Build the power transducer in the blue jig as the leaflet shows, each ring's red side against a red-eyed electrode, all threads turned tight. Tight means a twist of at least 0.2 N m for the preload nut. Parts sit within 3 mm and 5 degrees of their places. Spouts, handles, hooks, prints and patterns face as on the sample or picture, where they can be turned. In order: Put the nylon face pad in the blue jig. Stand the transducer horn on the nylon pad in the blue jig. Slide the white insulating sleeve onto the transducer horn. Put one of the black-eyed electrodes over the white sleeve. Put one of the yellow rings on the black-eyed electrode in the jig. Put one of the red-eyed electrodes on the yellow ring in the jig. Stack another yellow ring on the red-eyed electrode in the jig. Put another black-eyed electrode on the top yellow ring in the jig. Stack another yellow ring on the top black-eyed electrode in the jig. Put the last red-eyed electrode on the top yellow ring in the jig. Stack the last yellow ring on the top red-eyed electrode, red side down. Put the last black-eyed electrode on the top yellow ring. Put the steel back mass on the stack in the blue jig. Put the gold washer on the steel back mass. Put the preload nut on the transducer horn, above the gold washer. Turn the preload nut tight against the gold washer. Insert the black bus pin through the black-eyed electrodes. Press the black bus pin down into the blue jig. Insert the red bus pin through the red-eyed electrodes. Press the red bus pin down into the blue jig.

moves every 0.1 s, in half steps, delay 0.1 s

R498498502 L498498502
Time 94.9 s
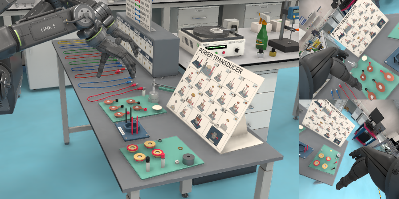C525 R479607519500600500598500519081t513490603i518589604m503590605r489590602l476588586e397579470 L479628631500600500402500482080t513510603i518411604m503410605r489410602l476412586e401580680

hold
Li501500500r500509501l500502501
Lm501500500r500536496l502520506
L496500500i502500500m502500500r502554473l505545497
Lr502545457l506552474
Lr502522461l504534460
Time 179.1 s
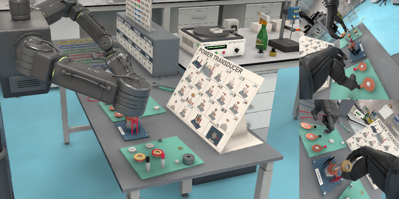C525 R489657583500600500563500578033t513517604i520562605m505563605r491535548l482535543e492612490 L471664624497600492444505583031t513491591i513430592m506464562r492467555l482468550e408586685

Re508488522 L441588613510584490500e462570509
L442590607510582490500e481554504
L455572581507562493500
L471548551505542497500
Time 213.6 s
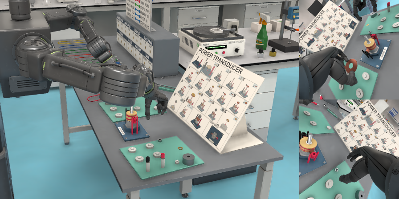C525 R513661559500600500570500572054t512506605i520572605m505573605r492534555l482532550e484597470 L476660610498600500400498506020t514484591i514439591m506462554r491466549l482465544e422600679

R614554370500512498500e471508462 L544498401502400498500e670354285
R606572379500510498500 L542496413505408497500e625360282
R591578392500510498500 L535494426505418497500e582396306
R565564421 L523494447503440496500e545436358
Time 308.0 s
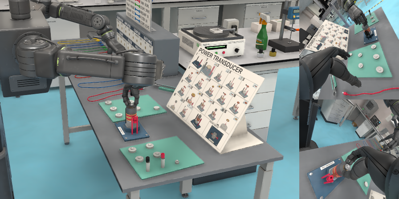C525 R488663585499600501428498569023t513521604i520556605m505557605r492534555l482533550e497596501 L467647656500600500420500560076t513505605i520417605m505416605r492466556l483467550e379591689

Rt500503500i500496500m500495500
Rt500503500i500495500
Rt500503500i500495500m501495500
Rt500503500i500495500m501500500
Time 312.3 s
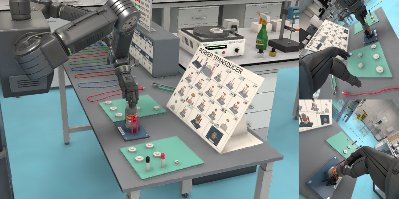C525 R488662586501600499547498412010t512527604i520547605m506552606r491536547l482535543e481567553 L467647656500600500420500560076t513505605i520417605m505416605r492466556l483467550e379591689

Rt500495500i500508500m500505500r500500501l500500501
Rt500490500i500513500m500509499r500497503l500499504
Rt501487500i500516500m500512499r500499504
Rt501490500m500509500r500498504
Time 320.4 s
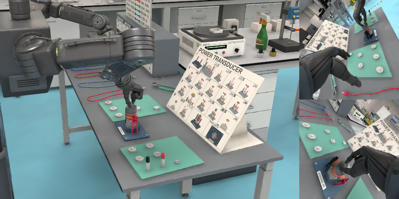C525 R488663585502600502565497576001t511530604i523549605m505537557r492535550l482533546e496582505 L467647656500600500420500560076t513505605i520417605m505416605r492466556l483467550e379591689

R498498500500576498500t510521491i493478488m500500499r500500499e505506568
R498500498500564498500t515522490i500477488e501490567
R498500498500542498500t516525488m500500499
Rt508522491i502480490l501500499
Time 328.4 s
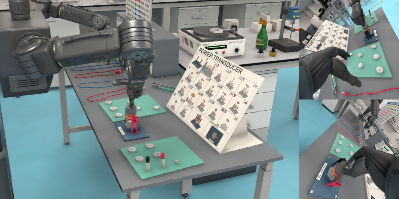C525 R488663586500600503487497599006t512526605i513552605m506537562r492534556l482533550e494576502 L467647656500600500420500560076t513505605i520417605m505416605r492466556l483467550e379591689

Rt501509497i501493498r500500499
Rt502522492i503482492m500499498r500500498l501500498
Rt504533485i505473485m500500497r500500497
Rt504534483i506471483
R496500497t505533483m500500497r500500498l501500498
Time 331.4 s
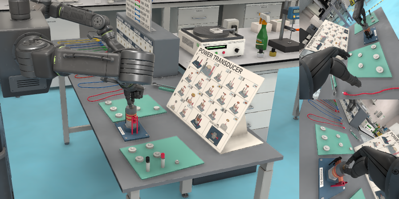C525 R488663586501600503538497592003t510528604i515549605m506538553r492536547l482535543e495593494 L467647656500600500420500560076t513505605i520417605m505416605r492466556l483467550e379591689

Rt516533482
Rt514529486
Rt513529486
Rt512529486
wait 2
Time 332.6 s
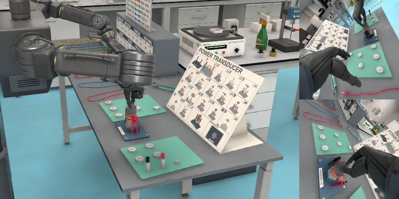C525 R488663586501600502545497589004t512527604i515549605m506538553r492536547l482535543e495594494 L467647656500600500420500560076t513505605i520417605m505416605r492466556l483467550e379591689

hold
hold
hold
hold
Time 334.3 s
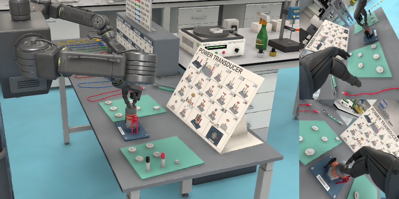C525 R488663585502600501583497556004t512527604i515549605m506538553r492536547l482535543e497597504 L467647656500600500420500560076t513505605i520417605m505416605r492466556l483467550e379592689

hold
hold
hold
hold
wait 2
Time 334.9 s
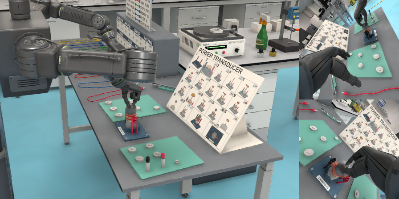C525 R488663585503600501584497555004t512527604i515549605m506538553r492536547l482535543e497596506 L467647656500600500420500560076t513505605i520417605m505416605r492466556l483467550e379591689

R498500498502512500500e501494515
R498500498502526500500e502482533
R496500499502548500500e501444574
R496500499500566500500e491406616
R498500498500568500500e485398617
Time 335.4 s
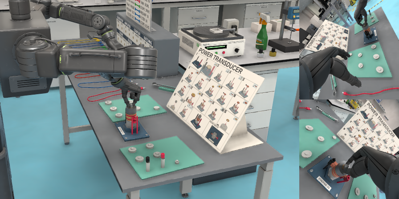C525 R488663585502600502589497546004t512527604i515549605m506538553r492536547l482535543e498593510 L467647656500600500420500560076t513505605i520417605m505416605r492466556l483467550e379591689

R501500496498558498500e480416600
R501500496498538498500
hold
hold
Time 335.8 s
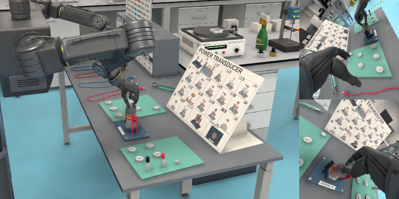C525 R488663586503600501599497517003t508528604i515549605m506538553r492536547l482535543e495580525 L467647656500600500420500560076t513505605i520417605m505416605r492466556l483467550e379591689

hold
hold
hold
hold
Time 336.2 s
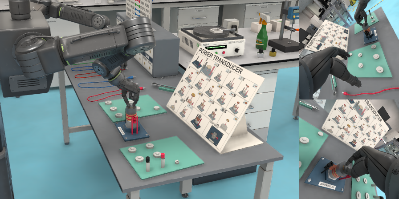C525 R488663586503600500599497514003t508528604i515548604m506538553r492536547l482535543e495579527 L467647656500600500420500560076t513505605i520417605m505416605r492466556l483467550e379591689

hold
hold
Rt512494500i500501498
Rt512482500i498506500
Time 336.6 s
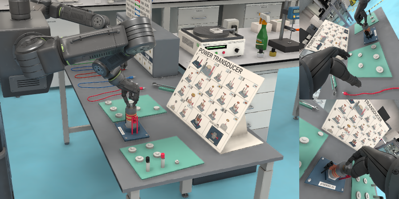C525 R488663586503600500599497514003t508528604i515548604m506538553r492536547l482535543e495579527 L467647656500600500420500560076t513505605i520417605m505416605r492466556l483467550e379591689

Rt512481499
Rt512485499i498506499
Rt501494500i498506499
R498498498t496504501i500507499
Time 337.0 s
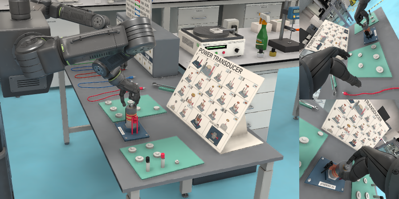C525 R488663585503600500599497513023t521510604i513554604m506538553r492536547l482535543e495579527 L467647656500600500420500560076t513505605i520417605m505416605r492466556l483467550e379591689

Rt494507501i503505501
Rt496507501i504502502
Ri504500502
hold
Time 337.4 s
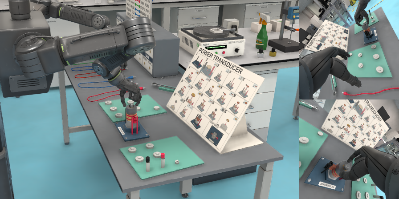C525 R488663586503600500599497513022t517515605i515561604m506538553r492536547l482535543e495579527 L467647656500600500420500560076t513505605i520417605m505416605r492466556l483467550e379591689

Rt500501500
hold
hold
R498498498500478500500t496506499i495498500m499498510r500497509l501498508e495478495
R498498498500454500500
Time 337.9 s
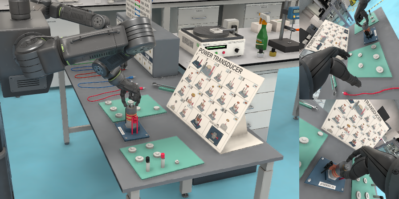C525 R488663586503600500599497515019t516518605i516560605m506537554r492536548l482534544e495579527 L467647656500600500420500560076t513505605i520417605m505416605r492466556l483467550e379591689

R498498498500416500500i496498500
R497498495502386502500i499498499m500501502r500500502l500500502e508500387
R497498495502364502500t500507498i501492498m500501499r500501499l500500499e509530353
R499498494502354500500t500508498i501491498m500500498r500500498l500500498e503538354
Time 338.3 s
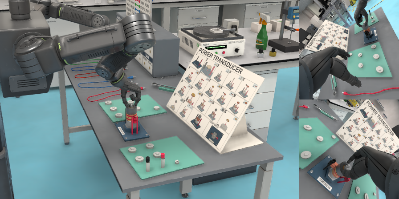C525 R488663586502600501584498554012t513522604i513558605m505536562r492533555l482533550e495576520 L467647656500600500420500560076t513505605i520417605m505416605r492466556l483467550e379591689

R499498494502350500500t501508498m500500498r500500498l500500498e494520387
R497498495504352501500t501506499i501494499m500500498r500500498l500500498e488474451
R496496499506374501500t499506499i501492498m500500498r500500498l500500498e482430519
R498496502508408500500t498506498i502489497m500500497r500500498e476402571
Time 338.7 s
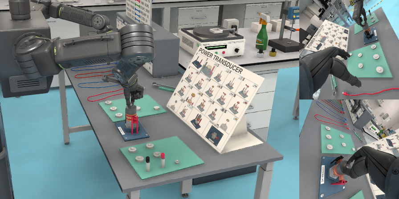C525 R487663585500600499521501598004t516529603i513555604m505537560r492534553l482533548e495578502 L467647656500600500420500560076t513505605i520417605m505416605r492466556l483467550e379591689

R505494503509446498500t498507498i502488497r500500498l501501498e477416573
Rt498504499i501493498m500500497r500500498
Rt497500500i500499500r500500498l501501498
Rm500501498r500501498l500500498
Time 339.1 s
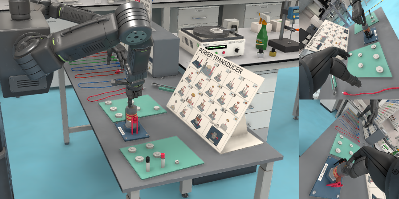C525 R487663585499600502490498599003t516528603i514551604m505536556r492534551l483534546e492566510 L467647656500600500420500560076t513505605i520417605m505416605r492466556l483467550e379591689

Rt495500500i500501501r500501499l500500499
Rt495500500m500500501
Rt496499500i500501500m500500502r500500501l500500502
Rt498501500i500499500m500500503r500500502
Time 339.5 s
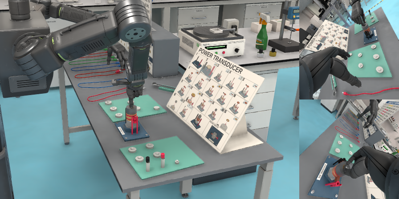C525 R488663585500600503489497599006t513526604i513553605m505537555r492534549l482534544e491565511 L467647656500600500420500560076t513505605i520417605m505416605r492466556l483467550e379591689

R498502500t500501500i499500500m500500503r500500503l500500502e505510495
R498502500500496498500t501501500l500500502e511528478
R496502499500494500500m500500502r500500502e513536468
R496502497500494500500t500497500i500503500m500499503r500499504l500499503e510530471
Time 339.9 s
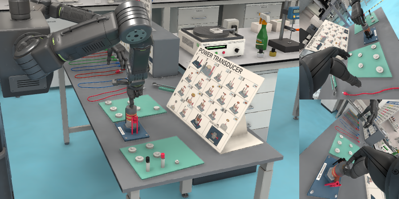C525 R488663586500600503489497599007t513526604i513553605m505537559r492534552l482534547e492566510 L467647656500600500420500560076t513505605i520417605m505416605r492466556l483467550e379591689

Rt500496500r500499503e506518483
Rt500495500m500500502
Rt500498500m500501502
hold
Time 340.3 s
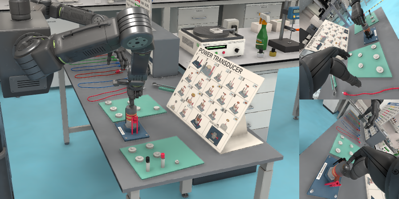C525 R488663586500600503486497599012t513522604i513556605m505536561r492533555l482533550e493569507 L467647656500600500420500560076t513505605i520417605m505416605r492466556l483467550e379591689

hold
Rt500505500i500496500
hold
hold
Rt500503500i500496500
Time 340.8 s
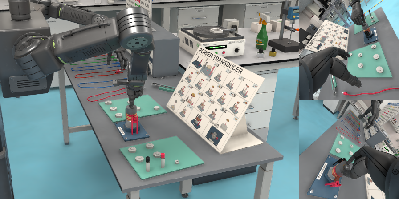C525 R488663586500600503486497599008t513525604i513553605m505537563r492533555l482533550e493569507 L467647656500600500420500560076t513505605i520417605m505416605r492466556l483467550e379591689

Rt500498500i500496500
Rt500499500i500499500
Rt501514496i502487495m500500499r500500499
Rt503529488i505474486m500500497r500500498l501500498
Rt505538478i508465476r500500497
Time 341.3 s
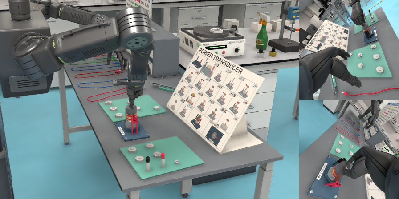C525 R488663586500600503486497599006t513525604i513550605m505537563r492533555l482533550e493569507 L467647656500600500420500560076t513505605i520417605m505416605r492466556l483467550e379591689

Ri508466477m500500497
Rt506537479i508466477m500500497r500500498l501500498
Ri508465477r500500498
Rm500500497r500500498l500500498
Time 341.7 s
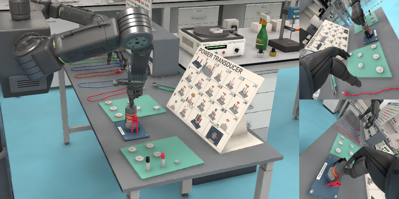C525 R488663586500600503486497599003t513528604i513550605m505537559r492533552l483533547e493569507 L467647656500600500420500560076t513505605i520417605m505416605r492466556l483467550e379591689

hold
Rm500500497r500500498l500500498
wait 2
R495500497500510502500m500500498r499501498l500501499e508536469
R495500497500522500500e512558451
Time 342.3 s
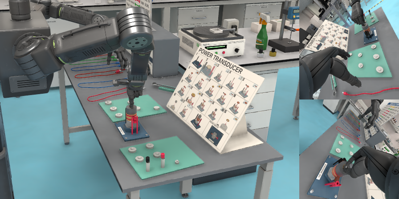C525 R488663586500600503486497599003t513528604i513549605m506537555r492533549l483533544e493570507 L467647656500600500420500560076t513505605i520417605m505416605r492466556l483467550e379591689

R496500497500534500500
R500500498502544498500
R500500498502554498500m500501499r500501499l500501499
R502500498502552498500
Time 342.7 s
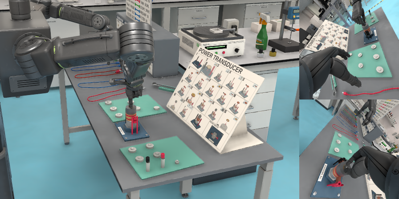C525 R487663586499600502500498600003t510528604i513549605m506537553r492534548l482534544e495579499 L467647656500600500420500560076t513505605i520417605m505416605r492466556l483467550e379591689

hold
Rt512536479r500501500
hold
hold
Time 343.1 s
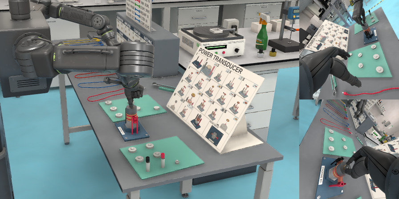C525 R487663586500600503521497598002t507529603i514549605m506538552r492535547l482535543e495588494 L467647656500600500420500560076t513505605i520417605m505416605r492466556l483467550e379591689

R500498498500502500500
Rt514536478i508466477r500501499
hold
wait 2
Rt517536478i507466478
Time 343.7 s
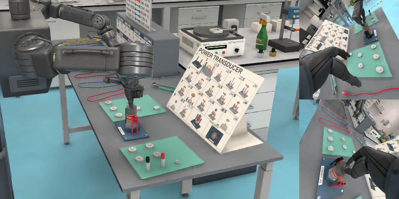C525 R487663586501600503523497597003t508529603i514549605m506538552r492536547l482535543e495588494 L467647656500600500420500560076t513505605i520417605m505416605r492466556l483467550e379591689

Rt519535478
hold
Rt513530482
R496508497t511528484
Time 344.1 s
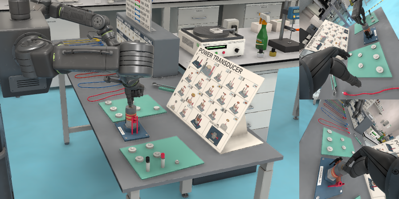C525 R488662586501600503522496597000t517531603i514546604m506538552r492536547l482535543e495588494 L467647656500600500420500560076t513505605i520417605m505416605r492466556l483467550e379591689

hold
Rt510528484
hold
Rt509527485
hold
Ri506470479
Rt508527485
Rt508523489
Rt507523489
Rt504518492i504476485
Rt502506498i501491496
Rt500499500i500501500
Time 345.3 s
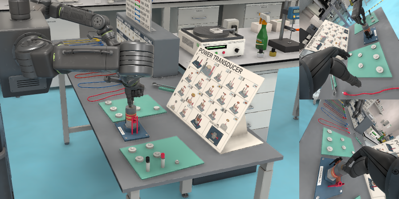C525 R488662586501600503522497597000t517531603i515546604m506538552r492536547l482535543e495588494 L467647656500600500420500560076t513505605i520417605m505416605r492466556l483467550e379591689

Ri500502500
Rt501498500i500502500
Rt501496500i500503500
Rt501491501i500508501m500500501r500499501l500500501
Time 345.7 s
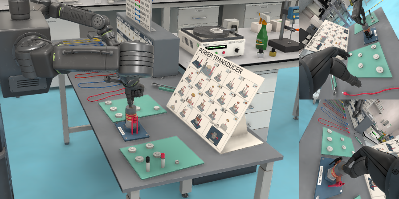C525 R488662586501600503523497597000t516531602i514547603m506538552r492536547l482535543e495588494 L467647656500600500420500560076t513505605i520417605m505416605r492466556l483467550e379591689

Rt499486502i499515502m500497503l501498502
Rt497484502i498517502m500499505r500498505l500498504
Rt497490502m500500505r500499504l500499503
R496498497t498498501i499502500m500500505l500500502
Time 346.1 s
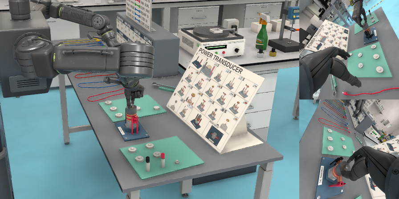C525 R488663586501600503523497597020t514517604i513562605m506536556r492534550l482533545e495588494 L467647656500600500420500560076t513505605i520417605m505416605r492466556l483467550e379591689

R496490497t499502500i500497500m500500505r500501503l500501503
R497482495t499503500
Rm500500503r500500503
Rl500500501
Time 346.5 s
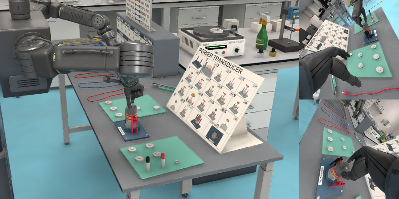C525 R487661586501600503523497597019t513517604i513561605m506537561r492535553l482534549e495588494 L467647656500600500420500560076t513505605i520417605m505416605r492466556l483467550e379591689

Rt500501500r500499502l501499501
hold
hold
R498498498
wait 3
R498502500t500503500i500498500
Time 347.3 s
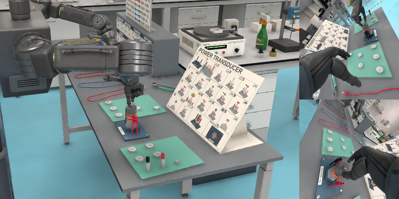C525 R487661585501600503523497597018t513518605i513561605m506536563r492534555l482533550e495587494 L467647656500600500420500560076t513505605i520417605m505416605r492466556l483467550e379591689

R498504500500498500500t500504500i500496500
R500508500i500497500
R500512500500496500500t501517496i502484496m500500498r500500498l500500499
R498512500t500503500i500498500m499500500r499500500l500500501
R498510498t501514496i502487496m500500498r500500499l500500499
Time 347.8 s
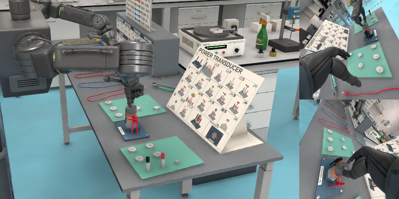C525 R488662586500600503522497598004t513527603i514551604m506536562r492534555l482533549e495588494 L467647656500600500420500560076t513505605i520417605m505416605r492466556l483467550e379591689

R498506498500498498500t500494501i499507502m500500501r500500501l500500501
Rt500493501i499507502
Rt499491501i498509502
Rt500495501i499504501
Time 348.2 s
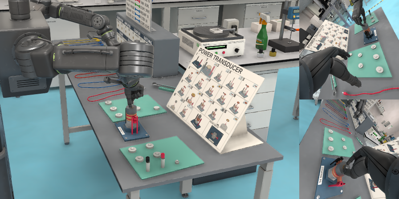C525 R488663586501600503521497598008t513525604i513555605m505536562r492534555l482533550e495588494 L467647656500600500420500560076t513505605i520417605m505416605r492466556l483467550e379591689

Rt500498501i500499500
hold
Rt500503500i500495499
Rt500506500i500493500
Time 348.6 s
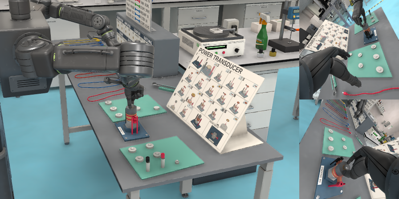C525 R488663586501600503520497598012t512522605i513556606m506536562r492534555l482533550e495588494 L467647656500600500420500560076t513505605i520417605m505416605r492466556l483467550e379591689

Rt500506500
Rt500506500i500494500
Rt500508499i500498499
Rt500509499
